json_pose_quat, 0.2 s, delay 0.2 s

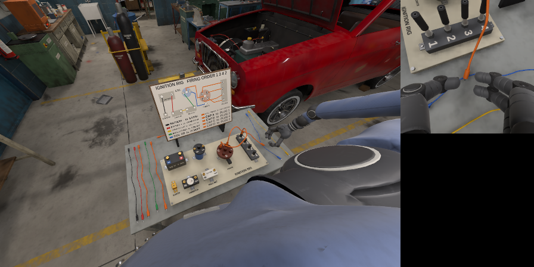R 425 -754 890, 23 43 -87, 88 -47 0, 26, tips 0 -25 159, 15 23 160, -15 24 160. Base. Camera 121 -45 1726, 56 -26 -79, -43 -90 -1
{"arm": {"position": [0.425, -0.754, 0.890], "rotation": [0.131, -0.831, -0.495, -0.218], "gripper": 0.026, "thumb": [0.000, -0.025, 0.159], "index": [0.015, 0.023, 0.160], "middle": [-0.015, 0.024, 0.160]}, "base": [0.000, 0.000, 0.000]}

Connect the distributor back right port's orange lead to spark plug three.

{"arm": {"position": [0.436, -0.730, 0.859], "rotation": [0.084, -0.891, -0.403, -0.192], "middle": [-0.015, 0.023, 0.160]}}
